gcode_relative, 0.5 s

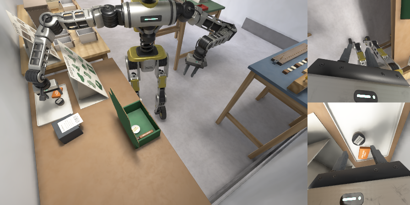R 249 -629 100, -29 -8 -95, 27 -96 0, 68. L 307 204 191, 1 -24 -97, -28 -93 23, 41. Base. Camera 960 -174 806, -60 15 -79, 20 98 3

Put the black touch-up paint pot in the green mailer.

T1 G91 G1 X-3.1 Y-1.3 Z-2.0 A-0.3 B-0.1 C-0.8 S67.9
